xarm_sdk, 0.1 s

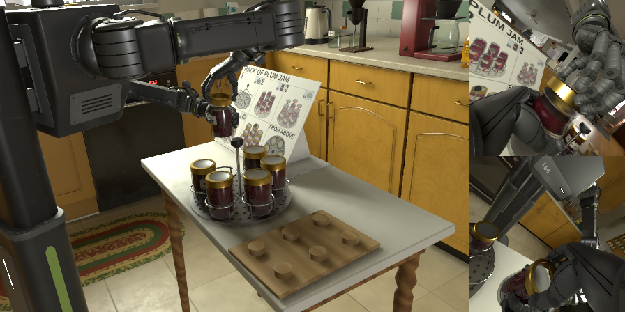R 465 -62 237, 2 18 -98, -77 63 10, 60, tips 13 3 104, 18 75 105, 3 77 105, -10 72 102, -23 72 92. L 461 -67 176, -63 -76 -18, -77 64 -1, 54, tips 12 -4 104, 18 -69 105, 4 -71 105, -11 -73 102, -24 -76 91. Base. Camera -354 -848 532, 68 62 -39, 65 -75 -7
right.set_servo_cartesian([464.7, -62.3, 237.5, 174.1, 8.7, -130.1])
right.set_gripper_position(637)
right.move_thumb(13.0, 3.1, 104.3)
right.move_index(18.0, 75.5, 105.1)
right.move_middle(2.5, 76.7, 104.8)
right.move_ring(-10.5, 72.2, 102.1)
right.move_little(-22.6, 71.7, 91.7)
left.set_servo_cartesian([460.8, -66.9, 175.5, -176.7, -79.5, -133.2])
left.set_gripper_position(567)
left.move_thumb(12.2, -3.7, 104.0)
left.move_index(18.0, -69.5, 104.9)
left.move_middle(3.5, -70.6, 105.3)
left.move_ring(-11.0, -73.3, 102.2)
left.move_little(-23.5, -75.7, 91.2)
base.move(0.0, 0.0, 0.0)

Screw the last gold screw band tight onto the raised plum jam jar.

right.set_servo_cartesian([464.5, -60.7, 231.8, 174.2, 8.7, -130.0])
right.set_gripper_position(481)
right.move_thumb(13.1, 23.8, 103.2)
right.move_index(17.6, 64.0, 105.0)
right.move_middle(2.6, 69.9, 104.2)
right.move_ring(-10.7, 69.6, 102.1)
left.set_servo_cartesian([460.8, -66.8, 176.2, -176.7, -79.3, -133.2])
left.set_gripper_position(412)
left.move_thumb(15.1, -46.7, 95.0)
left.move_index(17.5, -43.5, 99.9)
left.move_middle(3.3, -56.0, 102.1)
left.move_ring(-11.4, -65.0, 101.2)
left.move_little(-23.5, -73.1, 92.0)
base.move(0.0, 0.1, 0.0)
